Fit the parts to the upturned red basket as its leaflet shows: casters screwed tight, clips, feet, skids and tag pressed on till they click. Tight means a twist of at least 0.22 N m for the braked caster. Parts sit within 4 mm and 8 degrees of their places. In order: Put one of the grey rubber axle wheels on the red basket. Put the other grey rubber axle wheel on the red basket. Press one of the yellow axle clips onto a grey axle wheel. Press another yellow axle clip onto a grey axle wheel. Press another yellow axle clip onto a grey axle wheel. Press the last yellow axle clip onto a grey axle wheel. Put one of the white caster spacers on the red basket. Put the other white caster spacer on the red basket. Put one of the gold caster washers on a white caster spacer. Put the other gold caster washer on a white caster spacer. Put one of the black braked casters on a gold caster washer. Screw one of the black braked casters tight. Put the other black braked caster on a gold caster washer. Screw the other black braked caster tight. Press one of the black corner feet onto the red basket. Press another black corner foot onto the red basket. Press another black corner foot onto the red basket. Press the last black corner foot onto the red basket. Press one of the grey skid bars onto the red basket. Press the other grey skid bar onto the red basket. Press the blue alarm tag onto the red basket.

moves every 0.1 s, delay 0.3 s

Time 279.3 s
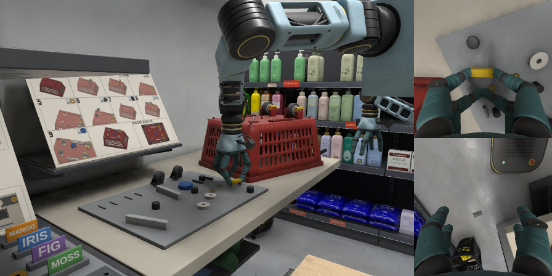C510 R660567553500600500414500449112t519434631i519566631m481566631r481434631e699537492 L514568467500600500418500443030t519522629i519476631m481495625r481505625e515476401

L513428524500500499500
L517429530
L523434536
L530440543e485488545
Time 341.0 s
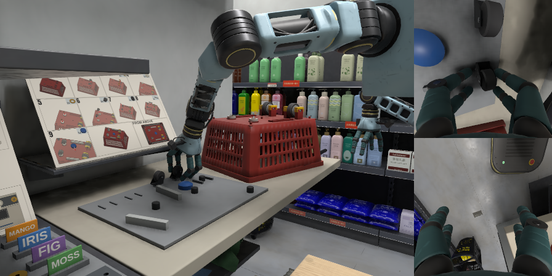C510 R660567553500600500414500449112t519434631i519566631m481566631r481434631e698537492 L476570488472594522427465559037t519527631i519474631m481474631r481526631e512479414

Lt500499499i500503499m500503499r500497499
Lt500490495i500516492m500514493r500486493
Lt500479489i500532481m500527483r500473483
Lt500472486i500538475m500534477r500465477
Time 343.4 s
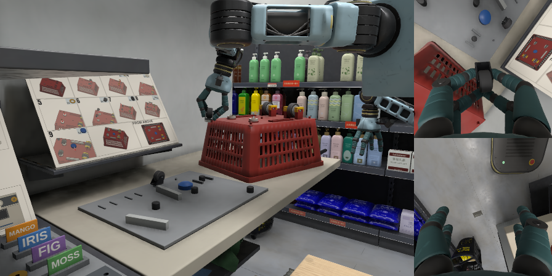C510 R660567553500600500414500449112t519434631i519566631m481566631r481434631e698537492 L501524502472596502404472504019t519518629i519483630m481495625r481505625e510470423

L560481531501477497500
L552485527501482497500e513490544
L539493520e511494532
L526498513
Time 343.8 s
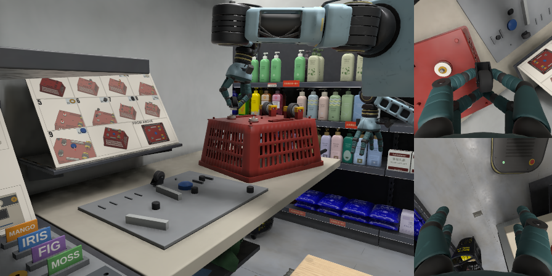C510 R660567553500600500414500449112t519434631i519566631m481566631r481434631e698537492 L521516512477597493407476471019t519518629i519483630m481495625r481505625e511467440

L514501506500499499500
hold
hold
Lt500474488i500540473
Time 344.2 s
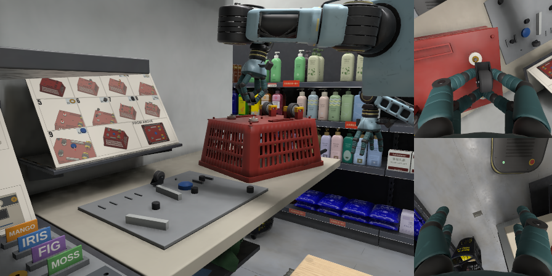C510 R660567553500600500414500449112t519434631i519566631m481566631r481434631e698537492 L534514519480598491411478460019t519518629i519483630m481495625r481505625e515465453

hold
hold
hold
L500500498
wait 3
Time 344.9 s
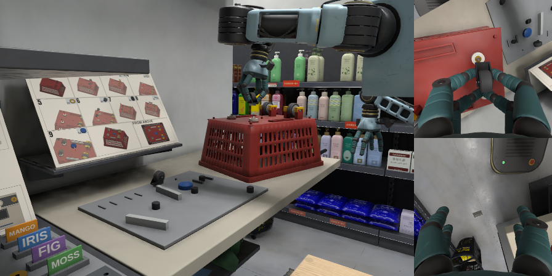C510 R660567553500600500414500449112t519434631i519566631m481566631r481434631e698537492 L535514519480598491411478460019t519518629i519483630m481495625r481505625e516465454

L501504499
L501509498500500499500
L502515495501500498500
L503518493501500497500
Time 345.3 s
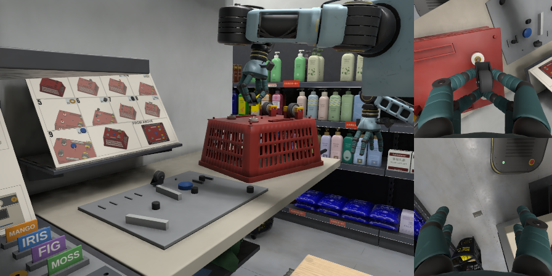C510 R660567553500600500414500449112t519434631i519566631m481566631r481434631e698537492 L535514519480598491411478460019t519518629i519483630m481495625r481505625e516465454

L502517494
L502514496501501498500
L501510498
L501507499
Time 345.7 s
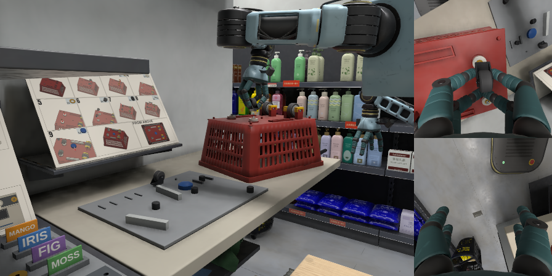C510 R660567553500600500414500449112t519434631i519566631m481566631r481434631e698537492 L535519518483598492410481460019t519518629i519483630m481495625r481505625e515467452

L501504499500502500500
L501501499500505500500
L503500499500514500500
L505500499500524500500
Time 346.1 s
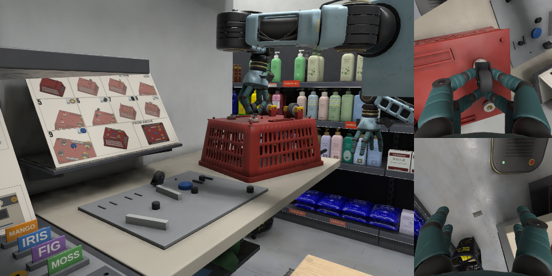C510 R660567553500600500414500449112t519434631i519566631m481566631r481434631e698537492 L536523518484598492410482461019t519518629i519483630m481495625r481505625e514469451

L507500499500541500500
L510500498500555500500
L511500495500564500500e495499484
L510500493500567500500e494499479
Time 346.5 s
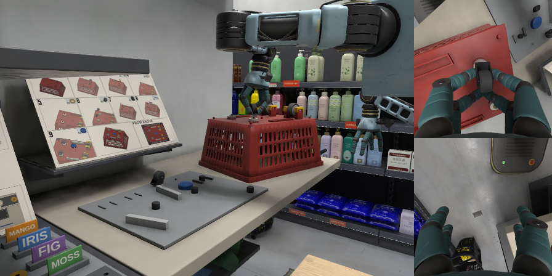C510 R660567553500600500414500449112t519434631i519566631m481566631r481434631e698537492 L537523518483598496404482479019t519518629i519483630m481495625r481505625e514469451

L509500491500568500500e494500476
L508500490500568500500e494499473
L506500488500568499500
L503500488500567499500
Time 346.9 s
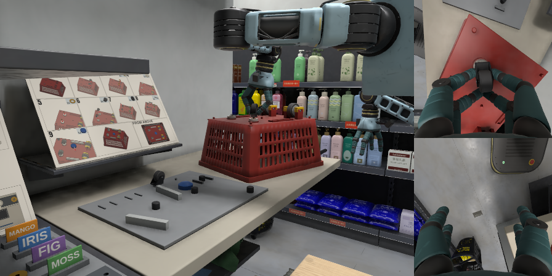C510 R660567553500600500414500449112t519434631i519566631m481566631r481434631e698536491 L540523517484598509416482552019t519518629i519483630m481495625r481505625e512469446

L501500487500567499500
L499500487500568500500
L496500488500568500500
L494500489500568500500
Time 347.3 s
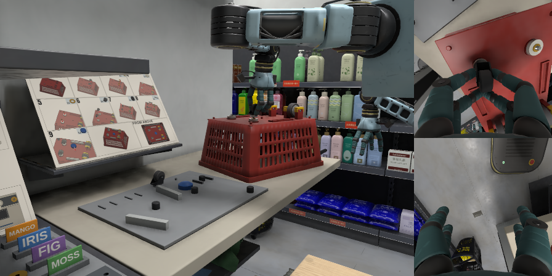C510 R660567553500600500414500449112t519434631i519566631m481566631r481434631e698537492 L542523514496598518481482597019t519518629i519483630m481495625r481505625e510469436

L492500491500568500500e499501495
L491500492500568500500i500540472e499500501
L490500495500568500500e500500509
L489500497500567500500e500501513
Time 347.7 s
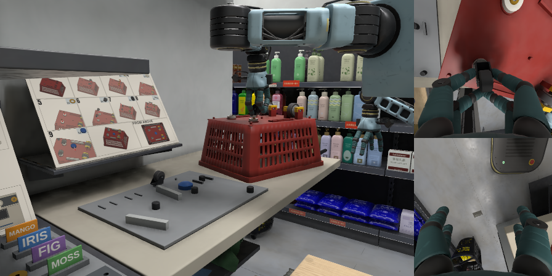C510 R660567553500600500414500449112t519434631i519566631m481566631r481434631e698537492 L541523510510598515558482579019t519518629i519483630m481495625r481505625e510471430

L489500499501568500500e501500518
L489500501501568500500e502500522
L490500504500568500500e503499525
L491500506500568500500
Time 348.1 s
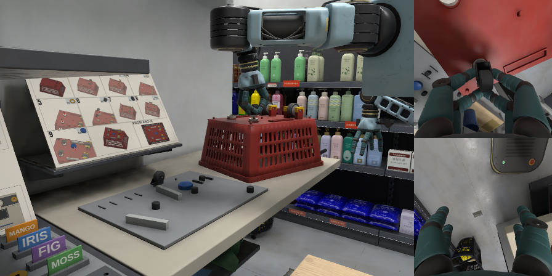C510 R660567553500600500414500449112t519434631i519566631m481566631r481434631e698537492 L537523508518598502598482511019t519518629i519483630m481495625r481505625e510471432

L493500507500568500500
L495500508501566500500
L497500508501558500500
L498500507501546500500
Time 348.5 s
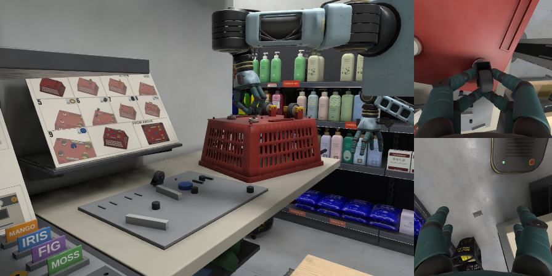C510 R660567553500600500414500449112t519434631i519566631m481566631r481434631e698537492 L534524510514598488574481435019t519518629i519483630m481495625r481505625e511471440

L499500504500529500500
hold
hold
L500500499
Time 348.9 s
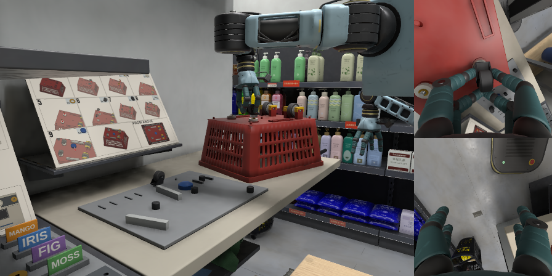C510 R660567553500600500414500449112t519434631i519566631m481566631r481434631e698537492 L533524512504598482518482403019t519518629i519483630m481495625r481505625e513471447

hold
hold
L500498499
L500497499
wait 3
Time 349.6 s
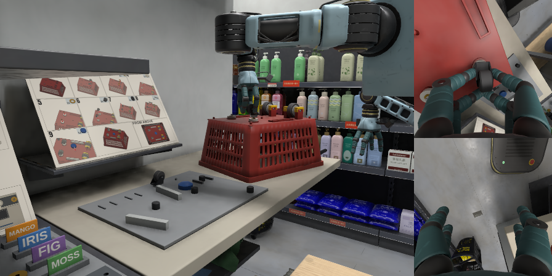C510 R660567553500600500414500449112t519434631i519566631m481566631r481434631e698537492 L532524513503598482511482402019t519518629i519483630m481495625r481505625e513471448

L501499498500497500500t500478491i500537477m500521486r500478486
L501500497501492500500t500490497i500517493m500510495r500490495
L501500495501479500500t500501500i500499500m500499500r500501500
L502500493502465501500t500503500i500497500m500497500r500503500e496499488
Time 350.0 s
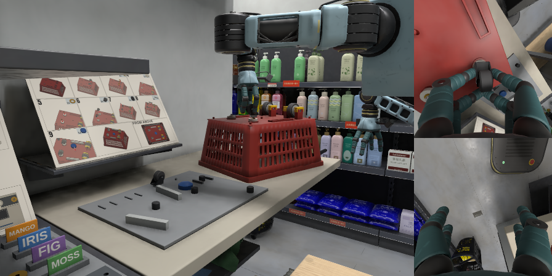C510 R660567553500600500414500449112t519434631i519566631m481566631r481434631e698537492 L532523513503598482512482402019t519518629i519483630m481495625r481505625e513471448

L504501491503450502500t500505500i500496500m500496500r500504500e494499481
L505500490504439503500t500515500i500486500m500480503r500519503e495498476
L508500490504434505500t500516501i500484500m500478504r500522504
L510499491504432506500t500510501m500479504r500521504
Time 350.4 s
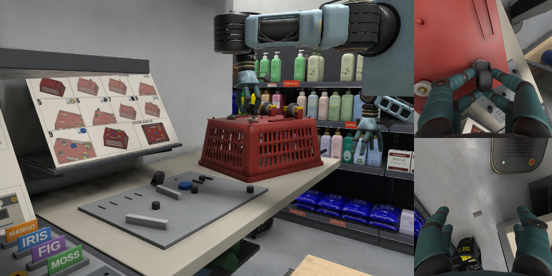C510 R660567553500600500414500449112t519434631i519566631m481566631r481434631e698537491 L533523512506599484532483407024t518520630i519480630m481493626r481507626e512471446

L512500493503431507500t500502501i500494501m500487503r500513503
L513500496501431507500i500499501m500492502r500508502
L513500500500431506500t500499500r500504501
L512499503499431505500i500501500e502495509
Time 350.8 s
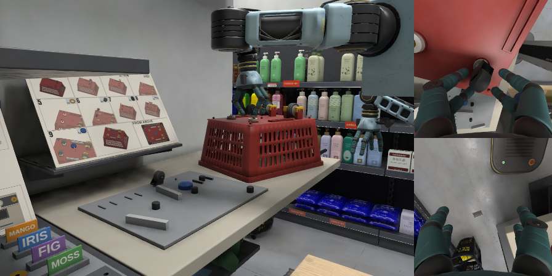C510 R660567553500600500414500449112t519434631i519566631m481566631r481434631e698537492 L535524509508600495589491455052t518535631i519467631m481474629r481526630e511470437

L511499505499431503500
L509499506499431501500m500499500r500501500
L508499507499431500500
L506500508499432500500t500494500i500506500m500506500r500494500
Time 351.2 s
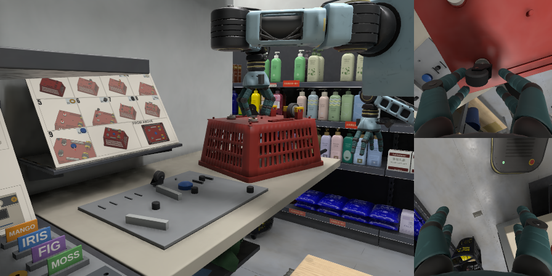C510 R660567553500600500414500449112t519434631i519566631m481566631r481434631e698537492 L539524509502600501593498536052t518534631i519465631m481467631r481533631e511470437

L504500508500439500500t500488500i500512500m500512500r500488500
L502500507500449500500t500488500i500512500m500512500r500488500
L501499504500469500500t500488500i500513500m500512500r500487500
Lt500489500i500513500m500512500r500488500
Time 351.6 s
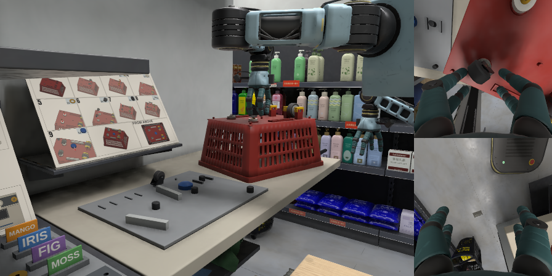C510 R660567553500600500414500449112t519434631i519566631m481566631r481434631e698537492 L541524511500600500536500593051t518533631i519466631m481467631r481533631e511470441

L500499500500495500500t500494498i500511496m500511496r500489496
Lt500485493i500523489m500523489r500477489
L501500497500509500500t500475486i500536477m500533478r500467478e500496499
L500499495501524500500t500473485i500539474m500531478r500469478
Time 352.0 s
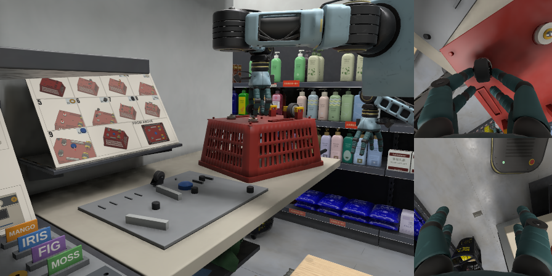C510 R660567553500600500414500449112t519434631i519566631m481566631r481434631e698537492 L542524513500600500491500600023t518520631i519480631m481481631r481519631e512470443

L500499492501541500500t500471485i500540473m500527481r500473481
L498498490500554500500m500526482
L497498490500561501500
L495499490500563500500
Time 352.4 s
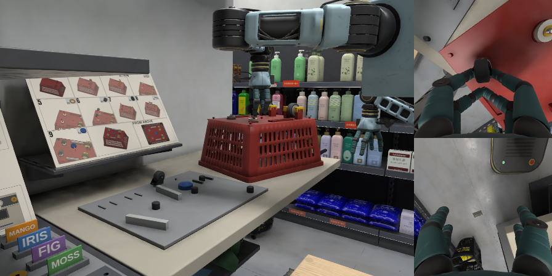C510 R660567553500600500414500449112t519434631i519566631m481566631r481434631e698537492 L542524513501600500500500600019t518518630i519483630m481495625r481505625e512469442

L493499492501563500500
L492499493501563500500e499497491
L491499495501564500500e499498493
L491498497501564500500e499500494
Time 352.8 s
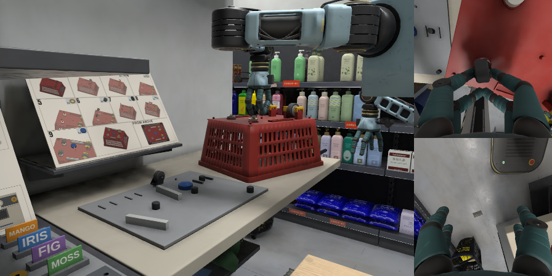C510 R660567553500600500414500449112t519434631i519566631m481566631r481434631e698537492 L541524510500600500564500577019t518518630i519483630m481495626r481505626e511470439

L491498499500564500500e500500498
L491499501500564500500
L492499503500564500500
L492499504501563500500
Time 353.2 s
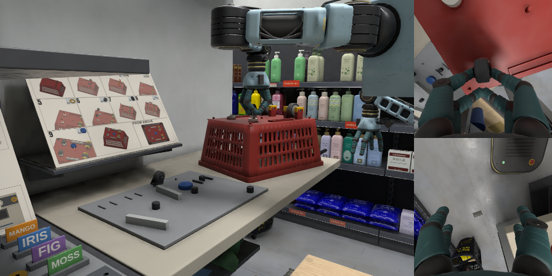C510 R660567553500600500414500449112t519434631i519566631m481566631r481434631e698537492 L537524508500600500599500511019t518518630i519483630m481495626r481505626e511470437

L494498506501563500500
L495498507501562500500
L497498507500555500500
L499498505500543500500t500478491i500532482m500521487r500479487
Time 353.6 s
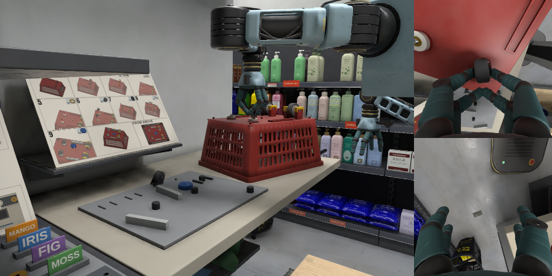C510 R660567553500600500414500449112t519434631i519566631m481566631r481434631e698537492 L534524509500600500579500438019t518517630i519483630m481495626r481505626e511470436

Lt500492497i500512495m500507496r500493496
L501498499500505500500t500501500i500499500m500499500r500501500e501496502
L502499496500483500500t500503500i500497500m500497500r500503500
L503499494500466500500t500505500i500496500m500495500r500505500
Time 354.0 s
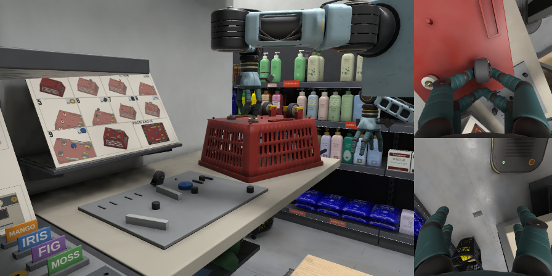C510 R660567553500600500414500449112t519434631i519566631m481566631r481434631e698537492 L532524512500600500523500403019t518518630i519483630m481495626r481505626e511471438

L505499492500450500500t500517500i500485500m500480503r500521503
L506499491500439500500t500514501i500484500m500478504r500523504
L508500492500434500500t500509501i500489500m500480504r500521504
L510500493500432500500i500496500m500487502r500513502e500498496
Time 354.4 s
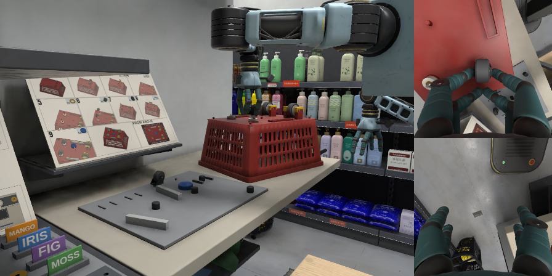C510 R660567553500600500414500449112t519434631i519566631m481566631r481434631e698537491 L533524511500600500533500406026t518521630i519479631m481492626r481508626e511470438

L511500495500431500500
L511499497500431500500
L511499500500431500500t500501500m500498500r500502500
L511499502500431500500
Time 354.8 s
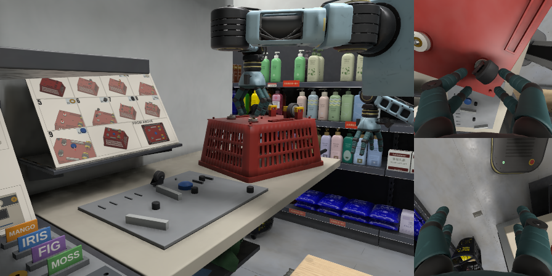C510 R660567553500600500414500449112t519434631i519566631m481566631r481434631e698537492 L535524509500600500589500455052t518534631i519466631m481470630r481530631e510470436

L511500504500431500500
L510500506500431500500e502497510
L508499508500431500500
L506499509500433500500t500494500i500506500m500506500r500494500
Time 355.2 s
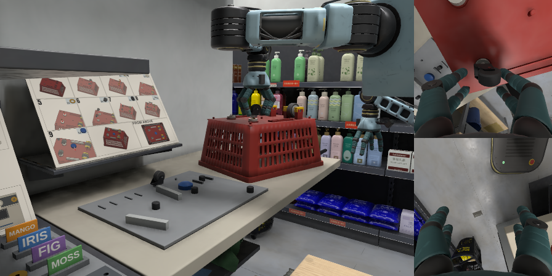C510 R660567553500600500414500449112t519434631i519566631m481566631r481434631e698537492 L539524509500600500593500536052t518534631i519466631m481467631r481533631e511470437

L504499508500439500500t500488500i500512500m500512500r500488500
L502500507500448500500t500488500i500512500
L501500504500467500500t500488500i500512500m500511500r500488500
L501499502500484500500t500488500i500512500m500511500r500488500
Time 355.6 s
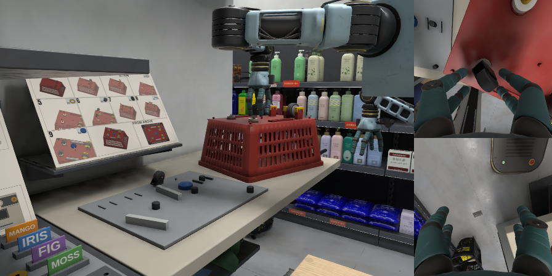C510 R660567553500600500414500449112t519434631i519566631m481566631r481434631e698537492 L541524511500600500536500593051t518533631i519467631m481467631r481533631e511469441

L500499500t500496499i500505499m500505499r500495499
Lt500489495i500517493m500516494r500484493
Lt500479489i500532482m500529484r500472483
Lt500472484i500539474m500535476r500465476
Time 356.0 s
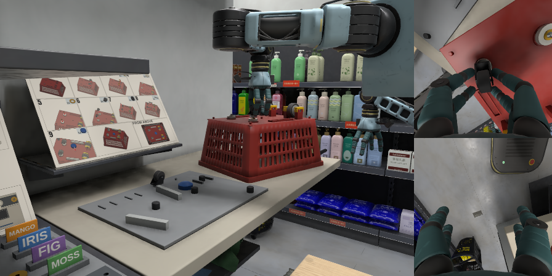C510 R660567553500600500414500449112t519434631i519566631m481566631r481434631e698537492 L542524514500600500489500599024t518520632i519480631m481480631r481519631e512470443

Lt500473485i500538475m500525482r500475482
L501498497501506500500t500471485i500540474m500526482r500474483
L501498495501518500500
L500498493501534500500r500475483
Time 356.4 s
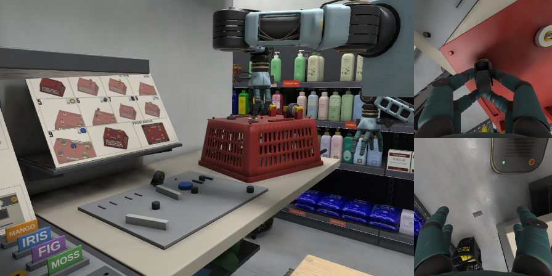C510 R660567553500600500414500449112t519434631i519566631m481566631r481434631e698537492 L542524514500600500488500599019t518518630i519483630m481495625r481505625e512470443

L499498490500548500500
L497498489500558501500e499497493
L496499490500562500500
L494499491501563500500
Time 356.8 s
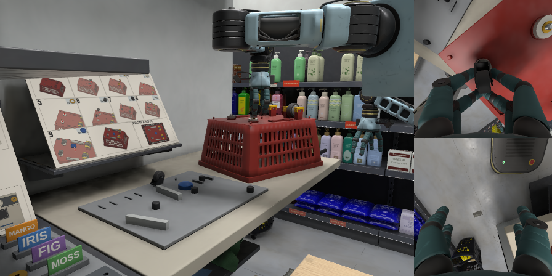C510 R660567553500600500414500449112t519434631i519566631m481566631r481434631e698537492 L542524513501600500507500600019t518518630i519483630m481495626r481504625e511470442

L493499492501563500500
L491499494501563500500
L491498496500563500500
L490498498500564500500e500499496
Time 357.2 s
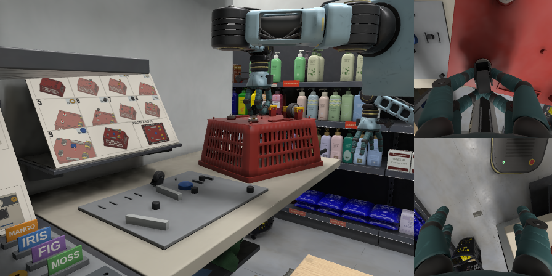C510 R660567553500600500414500449112t519434631i519566631m481566631r481434631e698537491 L540524510500600500571500570019t518517630i519483630m481495626r481504625e511470439

L490499500501564500500e500498498
L491499502501564500500e500498499
L492498503501563500500e500499500
L493498505500563500500e500500503
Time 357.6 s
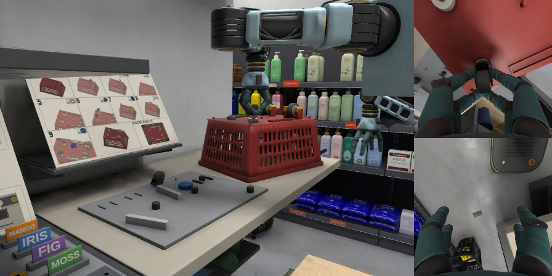C510 R660567553500600500414500449112t519434631i519566631m481566631r481434631e698537492 L537524508500600499600500501019t518518630i519483630m481495626r481504625e511470436

L494498507500563500500e501500506
L496498507500559500500e501500507
L498498506500550500500e501500507
L500498504500534500500t500485494i500523490m500514492r500486492
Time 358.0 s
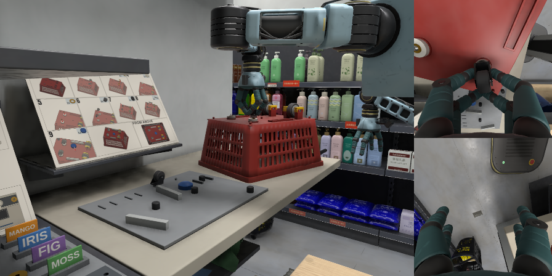C510 R660567553500600500414500449112t519434631i519566631m481566631r481434631e698537492 L534524509500600500572500431019t518517630i519482630m481495626r481504625e510470436

L501498501500515500500t500501500i500501500m500501500r500501500
L502498498500493500500t500502500i500498500m500498500r500502500
L502499495500474500500t500504500i500496500m500496500r500504500
L504499492500457500500t500510500i500490500m500485502r500514502
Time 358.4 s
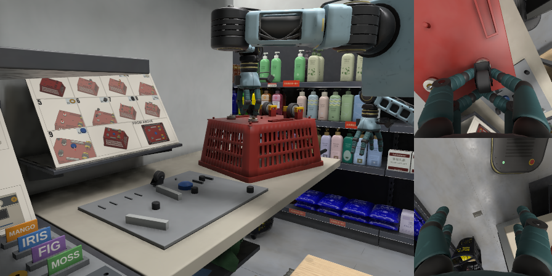C510 R660567553500600500414500449112t519434631i519566631m481566631r481434631e698537492 L532524512500600500519500402019t518518630i519482630m481495626r481505626e511470438

L505500491500444500500t500516501i500483500m500478504r500522504
L507500491500436500500t500511501i500488500m500479504r500522504
L509500492500432500500m500484502r500516503e500498496
L510499494500431500500t500501500m500491501r500509501e500497499
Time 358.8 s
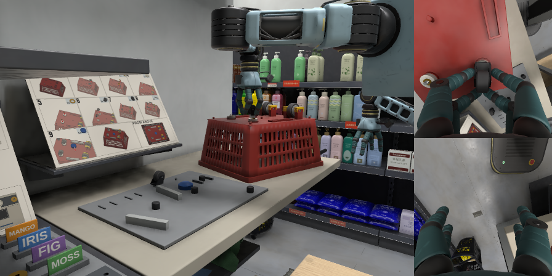C510 R660567553500600500414500449112t519434631i519566631m481566631r481434631e698537492 L533524511500600500540500408029t518522630i519478631m481490627r481510626e511470438

L511499496500431500500r500505501e500497500
L512499499500431500500
L512500501500431500500m500498500
L511500503500431500500r500501500
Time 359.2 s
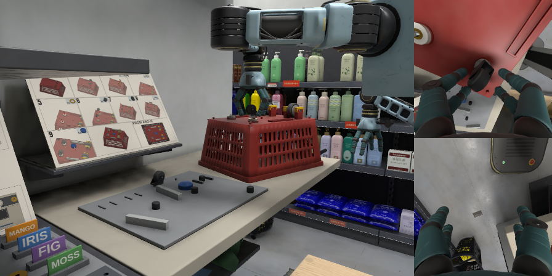C510 R660567553500600500414500449112t519434631i519566631m481566631r481434631e698537492 L535524508500600500593500464052t518533631i519466631m481469631r481531631e510470436

L510500505500431500500r500501500
L508499507500432500500
L507499508500432500500e502496510
L505499509500435500500t500488500i500512500m500512500r500488500
